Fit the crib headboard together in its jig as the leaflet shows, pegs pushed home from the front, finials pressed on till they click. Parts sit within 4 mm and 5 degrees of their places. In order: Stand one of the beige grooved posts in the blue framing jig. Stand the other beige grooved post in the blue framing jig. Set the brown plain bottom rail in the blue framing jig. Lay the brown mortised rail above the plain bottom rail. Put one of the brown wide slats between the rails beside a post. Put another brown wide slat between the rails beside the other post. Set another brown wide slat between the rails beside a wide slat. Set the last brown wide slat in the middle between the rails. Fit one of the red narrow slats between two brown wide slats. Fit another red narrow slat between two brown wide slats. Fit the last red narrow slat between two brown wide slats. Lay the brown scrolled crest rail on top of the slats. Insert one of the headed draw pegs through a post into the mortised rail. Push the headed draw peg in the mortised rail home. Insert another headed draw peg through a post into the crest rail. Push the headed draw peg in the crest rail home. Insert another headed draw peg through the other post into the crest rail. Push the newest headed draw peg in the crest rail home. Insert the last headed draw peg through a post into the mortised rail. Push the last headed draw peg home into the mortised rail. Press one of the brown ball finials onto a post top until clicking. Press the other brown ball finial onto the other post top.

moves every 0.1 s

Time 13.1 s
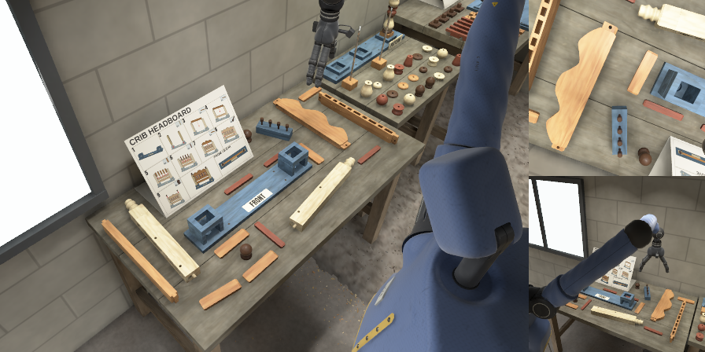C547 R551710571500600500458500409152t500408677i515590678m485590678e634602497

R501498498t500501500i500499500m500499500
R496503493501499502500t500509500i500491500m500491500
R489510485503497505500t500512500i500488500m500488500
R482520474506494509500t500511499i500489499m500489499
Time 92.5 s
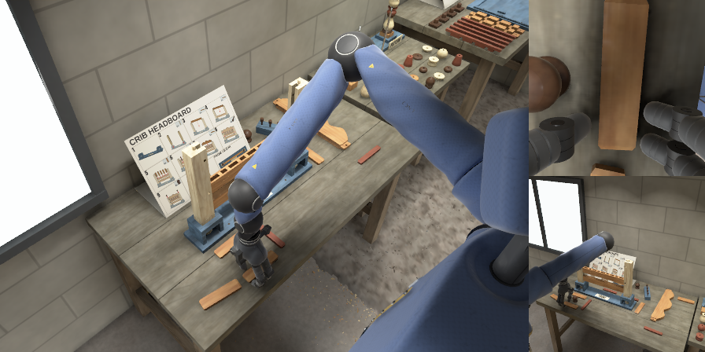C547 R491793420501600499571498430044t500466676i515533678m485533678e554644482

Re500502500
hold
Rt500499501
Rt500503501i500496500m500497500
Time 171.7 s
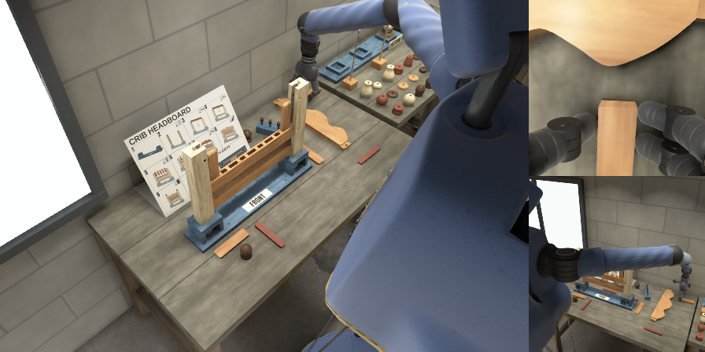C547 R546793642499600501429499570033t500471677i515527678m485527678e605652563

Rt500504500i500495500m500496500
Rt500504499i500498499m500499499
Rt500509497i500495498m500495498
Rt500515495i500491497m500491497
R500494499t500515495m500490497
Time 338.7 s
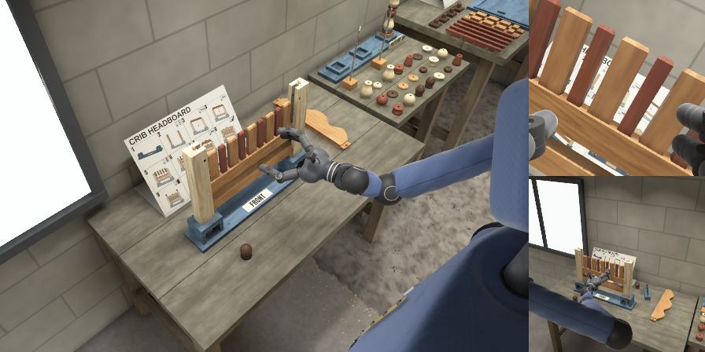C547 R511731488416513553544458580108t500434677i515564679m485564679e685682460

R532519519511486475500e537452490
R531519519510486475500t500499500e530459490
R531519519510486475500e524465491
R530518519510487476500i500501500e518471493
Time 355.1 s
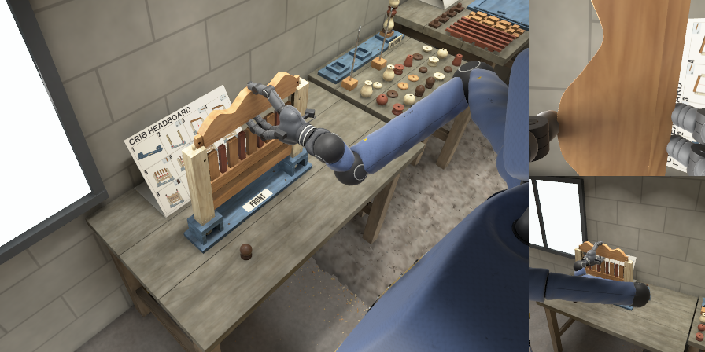C547 R494691493428504569503600497092t500440677i515555678m485555678e644674497

R500505498e503501499
Re504499500
hold
hold
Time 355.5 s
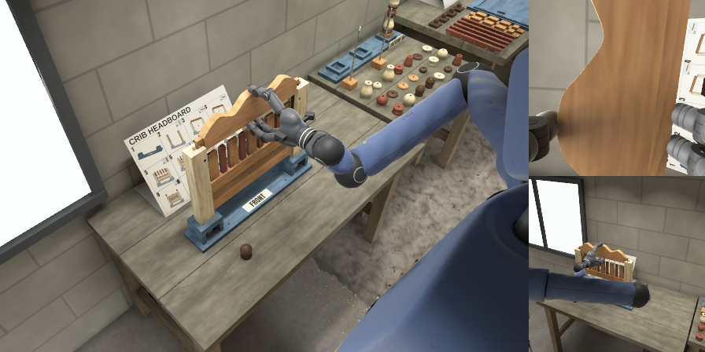C547 R494693493428504569503600497092t500440677i515555678m485555678e644675497

hold
R499499498t500514499i500488499m500487499
Rt500502500i500498500m500498500
Rt500499500i500501500m500501500
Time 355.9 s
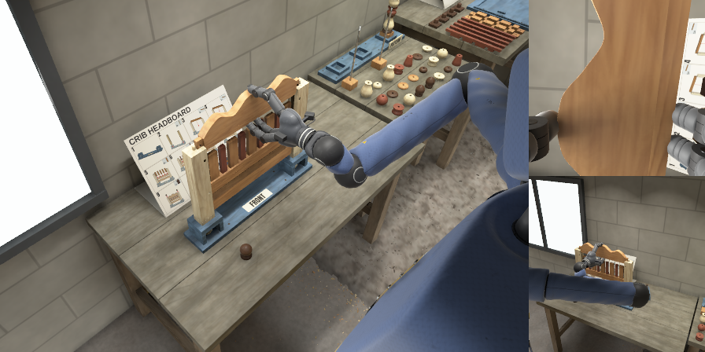C547 R494693493428504569503600497093t500440677i515556678m485556678e644675497

Rt500497500i500502500m500502500
Rt500496500i500502500m500502500
Rt500496500i500502500m500502500
Rt500498500
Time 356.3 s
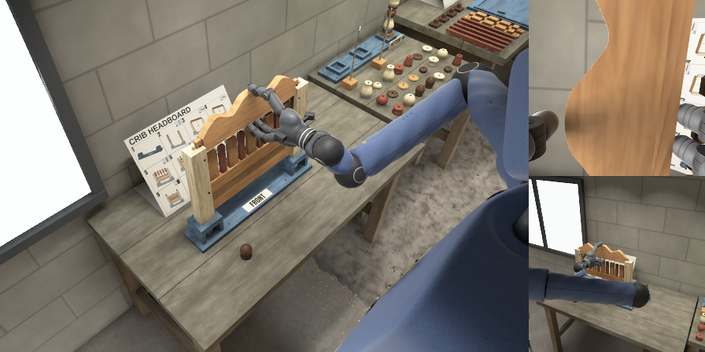C547 R494693493428504569503600497102t500436677i515561678m485561678e644675497

hold
hold
hold
R500498497m500497501
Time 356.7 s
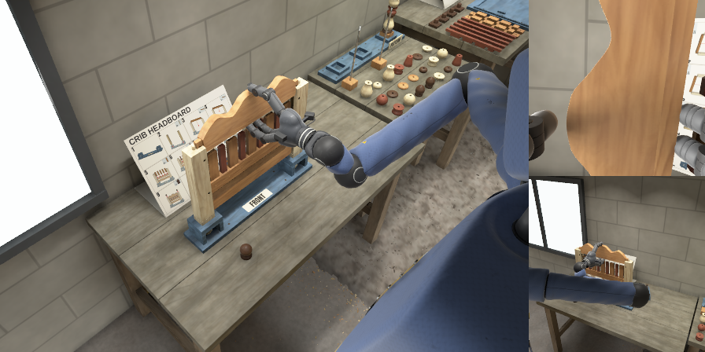C547 R494693493428504569503600497104t500436677i515562678m485562678e644675497

R501498496i500497501e503506497
R502498494500501500500e505512496
R503499494i500496501m500496501e506516494
R503498494i500495500m500495500e507510496
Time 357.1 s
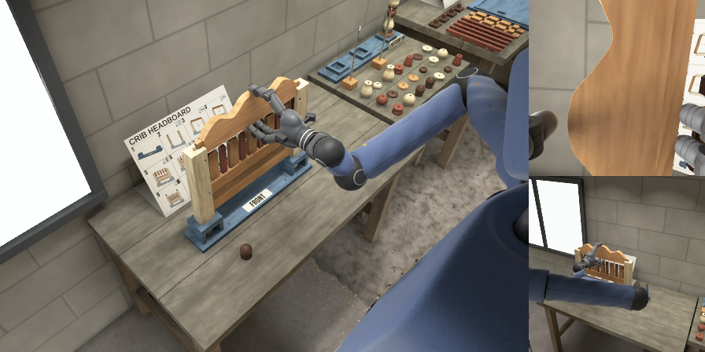C547 R494693492429505570503600496105t500436677i515563678m485563678e645679496

Ri500495500e507503498
Ri500495500m500495500
Rm500495500
hold
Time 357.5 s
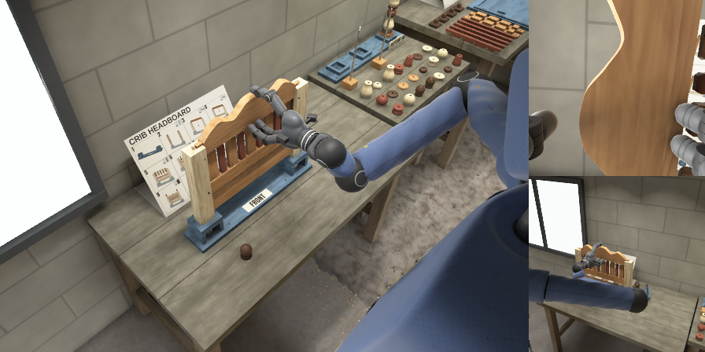C547 R495693491429505570503600496102t500436677i515561678m485561678e645681495

hold
R499500499500500499500
R498502499i500496500
R498505500500500499500
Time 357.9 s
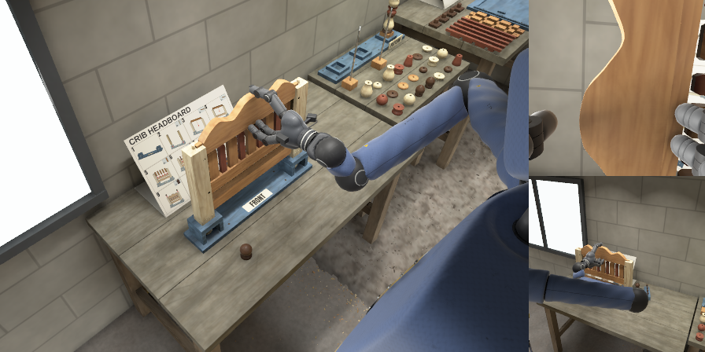C547 R495694491429506570504600496102t500436677i515560678m485560678e645680495

R498507500499500499500
R498508500499501499500i500497500
R498509500499501499500
R498509500499500498500m500498500
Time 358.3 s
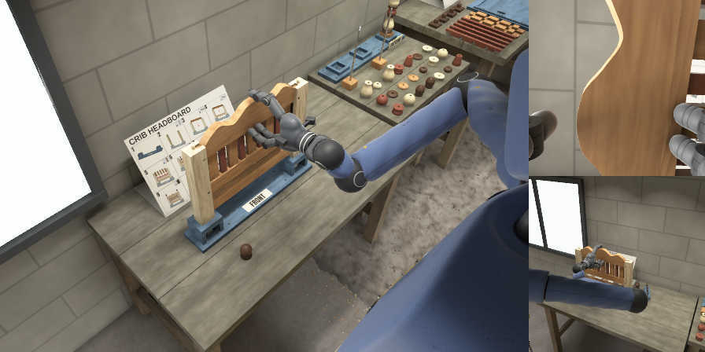C547 R494698492429509570506600494101t500436677i515559678m485559678e645681495

R498509500498500498500i500499500
R498509500498500498500m500499500
R498510499
R499510499500500499500m500501500
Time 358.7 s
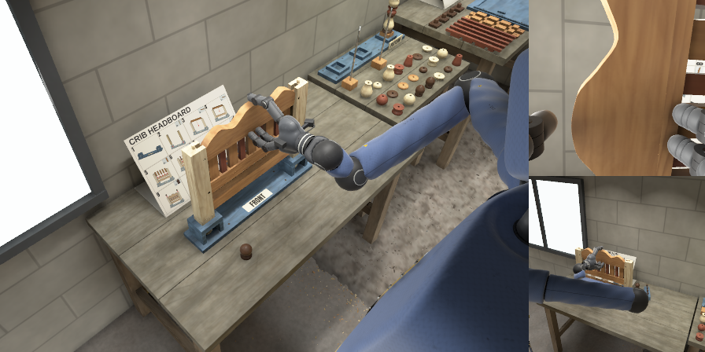C547 R494702492430513570509599491100t500436677i515558678m485558678e646680495

R499511499500500499500i500501501
R499507499i500502500m500502500
Ri500503500m500503500e504494501
Rt500502500i500503500m500503500
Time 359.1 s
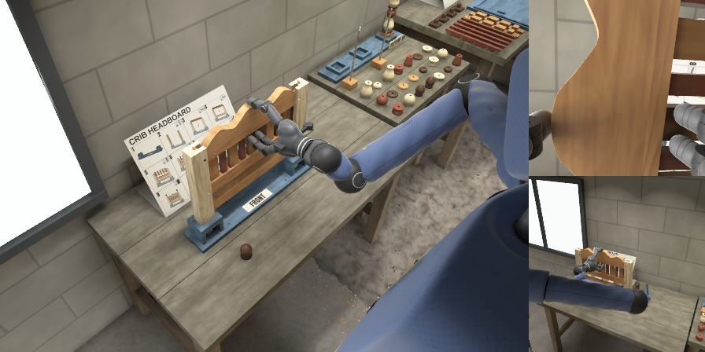C547 R494705492430514570510599491103t500434677i515560678m485560678e646682495

hold
Rt500503500
Ri500501500
R501499497t500501500i500504499m500503500
R504497494
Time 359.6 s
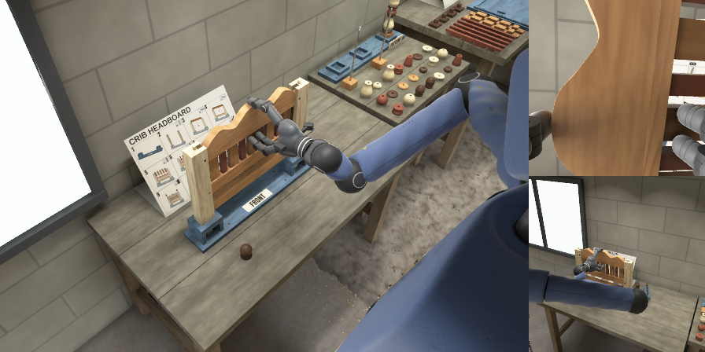C547 R494705492430514570510599491106t500434676i515564678m485563678e646681495

R508495489i500503500
R512494484500500500500i500501500e507503498
R515495482t500499500m500501500e507508496
R514496483t500499500i500499500e510518492
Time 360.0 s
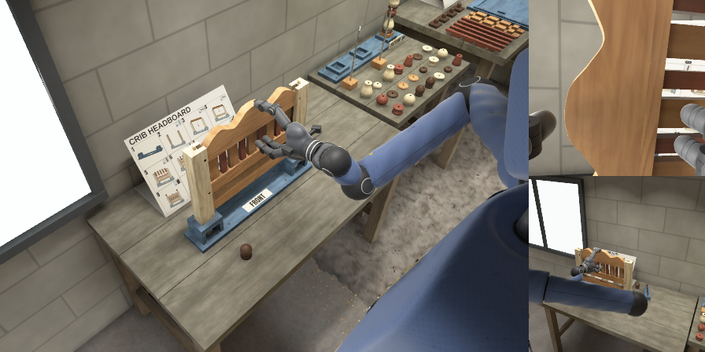C547 R500704487429514569510599490108t500435677i515565678m485564678e648684494

R511498486e512524489
Re509517492
R501499497
hold
